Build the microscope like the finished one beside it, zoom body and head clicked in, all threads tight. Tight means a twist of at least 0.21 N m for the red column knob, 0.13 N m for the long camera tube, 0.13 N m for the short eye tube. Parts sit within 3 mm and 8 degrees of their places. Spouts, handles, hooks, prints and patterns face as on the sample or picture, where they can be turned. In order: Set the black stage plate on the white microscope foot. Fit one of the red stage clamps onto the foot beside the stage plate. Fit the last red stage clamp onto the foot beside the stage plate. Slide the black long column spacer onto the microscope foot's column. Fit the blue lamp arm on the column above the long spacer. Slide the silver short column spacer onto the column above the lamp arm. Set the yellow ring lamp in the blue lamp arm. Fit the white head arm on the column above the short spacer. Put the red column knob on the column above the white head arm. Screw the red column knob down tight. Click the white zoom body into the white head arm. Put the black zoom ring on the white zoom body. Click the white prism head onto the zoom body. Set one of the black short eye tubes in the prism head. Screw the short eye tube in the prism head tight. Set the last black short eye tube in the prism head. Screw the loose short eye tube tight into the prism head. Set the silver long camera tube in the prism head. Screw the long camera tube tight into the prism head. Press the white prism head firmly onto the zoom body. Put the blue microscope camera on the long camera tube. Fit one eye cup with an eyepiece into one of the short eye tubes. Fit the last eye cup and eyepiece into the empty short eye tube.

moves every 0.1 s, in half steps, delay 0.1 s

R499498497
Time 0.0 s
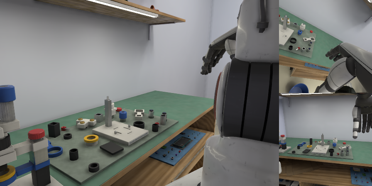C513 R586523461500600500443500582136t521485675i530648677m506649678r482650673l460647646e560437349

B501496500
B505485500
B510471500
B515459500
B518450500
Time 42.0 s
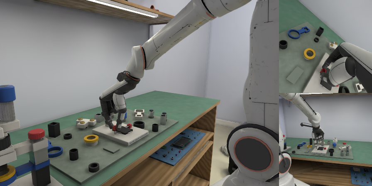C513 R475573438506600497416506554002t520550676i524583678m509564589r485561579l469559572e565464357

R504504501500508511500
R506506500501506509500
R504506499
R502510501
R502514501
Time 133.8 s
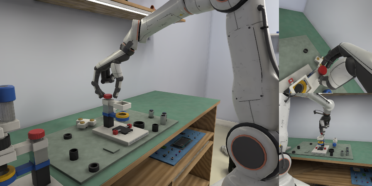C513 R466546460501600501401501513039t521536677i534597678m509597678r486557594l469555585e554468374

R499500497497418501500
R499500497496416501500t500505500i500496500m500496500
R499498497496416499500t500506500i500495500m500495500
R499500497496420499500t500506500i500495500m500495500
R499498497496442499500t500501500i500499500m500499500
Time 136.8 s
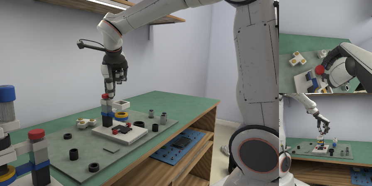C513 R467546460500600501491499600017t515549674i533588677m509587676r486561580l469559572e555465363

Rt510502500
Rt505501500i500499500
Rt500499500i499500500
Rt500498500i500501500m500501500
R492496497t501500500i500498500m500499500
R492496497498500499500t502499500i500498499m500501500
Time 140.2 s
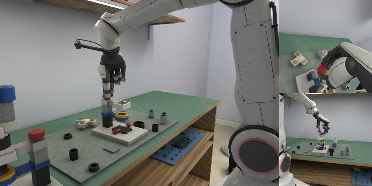C513 R465546460500600500492500600028t522541676i534593678m509588676r486557588l470557578e553466364

Rr500501496l500501497
R502498501502502501500t501513497i499493498m500498500r500501496l500501497
R502498501502516501500t501521494i498489497m499495498l500501497
R502498501500530500500t502524493i498488497m499494498r499501497
R502498501500522500500t502524493i498486496m500493498r499502498l500501498
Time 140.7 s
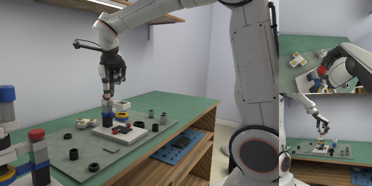C513 R465546460500600500500500600025t520543676i534592678m509586675r486558582l469559574e553466364

R501498503500508500500t505524493
Rr500502499
Rt506523493i498488496m499495498r500502499
R504498501500502500500t506520494i498489497m499496498
R504498501500516500500t506519495i498490497m500497499
R504498501500528500500t504514496i498493498m500498499
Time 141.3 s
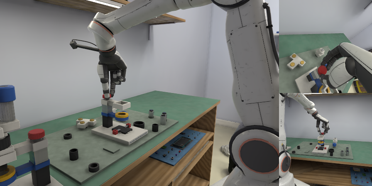C513 R465546460500600500508500600024t519543676i535591678m508585675r486561580l469559572e551467366

R501496503500520500500t502505499i499498499m500499500
Rt501499500i500501500m499500500
R504498501t502499500i500502500m500501500
Rt502499500i500503500m500502500
R502498501t502498500i500503500m500503500
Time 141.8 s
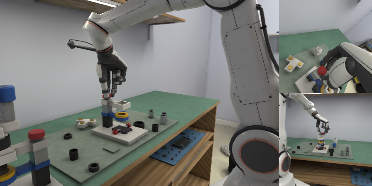C513 R465546460500600500521500598027t517540676i535591678m508586676r486561580l469559572e548467367

Rt502495500i500506500m500507500r500499502l500499502
Rt504495500i500504500m500508501r500500505
Rr500499506l501497507
Rm501504502r500495506l501499504
Rt501500500i499500500r500496506l501498508
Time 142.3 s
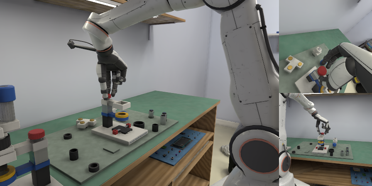C513 R465546460500600500521500598040t520535676i534597678m508595677r486560584l469558575e547468367

Rr500499507
Rm500501500l501499505
Rr500500503
R503496499r500500501
R503486499
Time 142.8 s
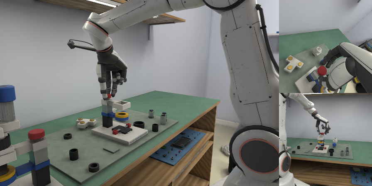C513 R465546460500600500521500598042t521535676i534597678m509598678r486557593l470556584e547468367

R502476501t500498500i500503500m500503500
R502466505500498500500
R502464511500494500500m500502500
R499472525500484500500
R498486540500474500500
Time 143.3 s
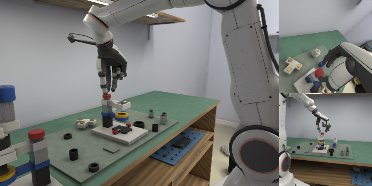C513 R465540461500600500519500598046t521533676i534600678m509600678r486557593l470556584e548467367

R498496552500468500500
R498498559501464503500
R499500561501462503500
R499502561501462503500
R499514563501462503500
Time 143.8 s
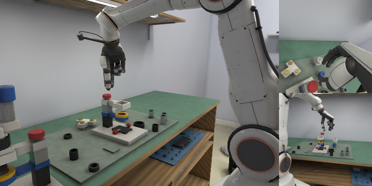C513 R464539475501600499488501599046t521533676i534600678m509600678r486557593l470556584e548468372

R497528561503462503500
R497548561503462503500
R497562563501464503500
R498570559501466503500
R501564551502470505500
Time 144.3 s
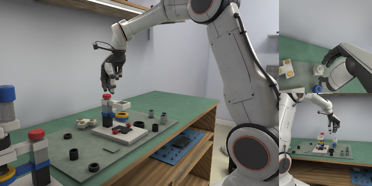C513 R463549492502600500453501588046t521533676i534600678m509600678r486557593l470556584e544473384

R502546537502478505500
R501526522501486503500
R501510509501494503500
hold
hold
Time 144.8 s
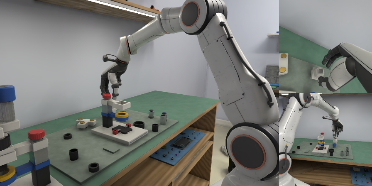C513 R462560501501600500437500578046t521533676i534600678m509600678r486557593l470556584e542478393

hold
hold
hold
R499500497
hold
hold
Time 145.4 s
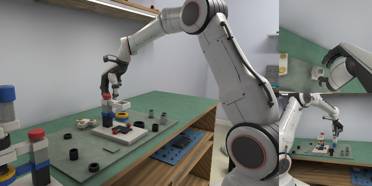C513 R462560501500600500438500578046t521533676i534600678m509600678r486557593l470556584e542478393

hold
R501502498
R501508498
R501518498
R501524498
R501528498
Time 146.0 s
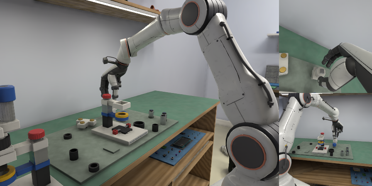C513 R462563501500600500438500578046t521533676i534600678m509600678r486557593l470556584e542478393

R503526499t500502500i500499500m500497500
R503520499t500508500i500493500m500492500
R503510499t500511500i500490500m500489500
R503504499t500504500i500491500m500495500
Rt500499500i500501500m500499499
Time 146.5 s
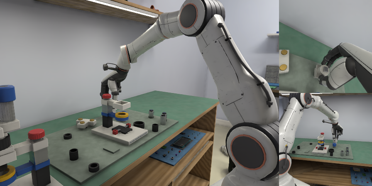C513 R462569501500600500438500578035t521538676i534595678m509594678r486557593l470556584e541479394

Rt501514496i499496498m499493497r500500498l500500499
Rt503530491i498489497m499487495r500500496l501500496
R501500498t504539486i498482495m499481493r500500496
R501492498r500500496l501501496
R501480498t503537486i497481494m499480492r500500496l501501496
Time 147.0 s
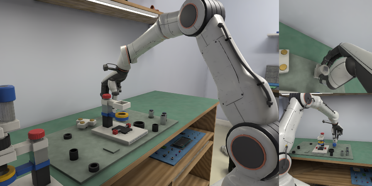C513 R462569501500600500438500578031t522541676i534594678m508593678r486557590l470556581e541479394

R503458497r500500496
R505436493500504500500r500501496l500501497
R507420486500512500500t503537487r499501496l500501497
R509414476500520500500
R511410468500528500500t503536487m500481492r499501497l500501497
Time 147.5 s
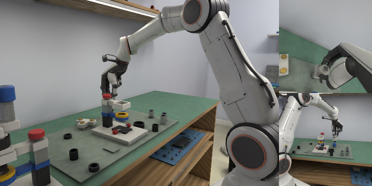C513 R462557499500600500441499581030t522541676i533594678m508593678r486557584l470557576e543476390

R515414463500532500500t502534488i498482495m500482493
R517416457500536500500
R517424457499536497500t502533489i498483495r500502499l500501499
R516438457499536497500t502532489m500483493r500502499
R515454459498536499500i498484495r500502499
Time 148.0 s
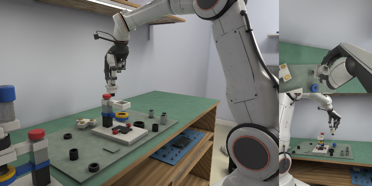C513 R466535489498600501469499595031t521541676i534593678m508593678r486558581l469559573e548470378

R516474457498536499500t502531490m501484494r500502499
R517488457499536497500
R517494457499536497500
R517496459498536499500
R517498457498536499500
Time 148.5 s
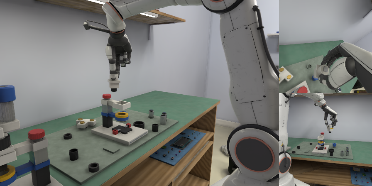C513 R470528478498600501503499600031t521541676i534593678m509593678r486561580l469559572e550468371

R517498457498536499500
R516498457498534499500
R516500457496534499500
R517500457496536499500
R517500457496536499500
